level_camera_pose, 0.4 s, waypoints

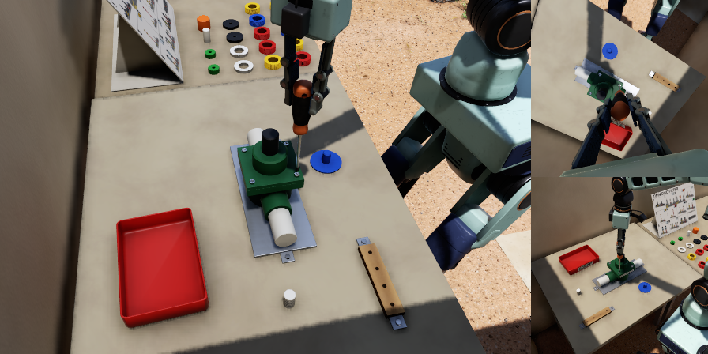R 63 440 577, 0 100 0, 83 0 -56, 32. Base. Camera 717, 0 74 67, 100 -1 0
R516610394500600500583500444032 B500500500

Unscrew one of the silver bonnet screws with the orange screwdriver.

R516613394500600500596500471024
